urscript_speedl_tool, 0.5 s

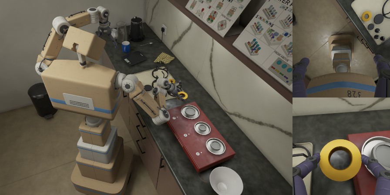R 307 1193 1190, 68 71 18, 25 1 -97, 75, tips 0 -48 146, 0 44 146. L -258 878 1370, 0 100 0, 97 0 -23, 126, tips 0 75 146, 0 -74 147. Base. Camera 1333, 2 72 70, 100 -3 0

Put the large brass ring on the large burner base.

speedl(in_tool([0.032, 0.203, 0.030, -0.31, -0.01, 0.30]), a=5) # right
rq_move(134) # right
set_thumb([0.000, 0.000, 0.000]) # right
set_index([0.000, 0.000, 0.000]) # right
speedl(in_tool([0.000, 0.000, 0.000, 0.00, 0.00, 0.00]), a=5) # left
rq_move(0) # left
set_thumb([0.000, 0.000, 0.000]) # left
set_index([0.000, 0.000, 0.000]) # left
set_base([0.000, 0.000, 0.000])
